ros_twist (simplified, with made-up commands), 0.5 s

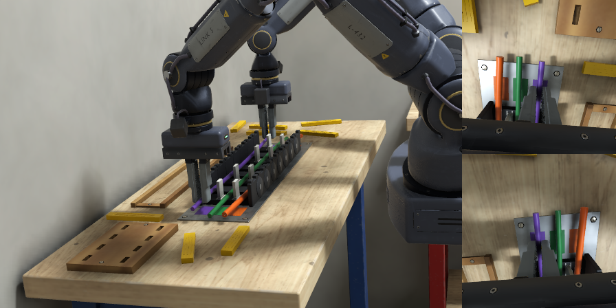R 480 -242 37, 0 0 -100, -100 1 0, 7. L 486 222 36, 0 -1 -100, 100 -1 0, 7. Base. Camera 42 1360 421, 31 -92 -25, -95 -30 -8

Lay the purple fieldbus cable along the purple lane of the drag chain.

right_twist: {linear: {x: -0.001, y: 0.001, z: -0.015}, angular: {x: 0.00, y: 0.00, z: 0.00}}
right_gripper: {position: 0.000}
left_twist: {linear: {x: -0.001, y: -0.001, z: -0.015}, angular: {x: 0.00, y: 0.00, z: 0.00}}
left_gripper: {position: 0.000}
cmd_vel: {linear: {x: 0.000, y: 0.000}, angular: {z: 0.000}}
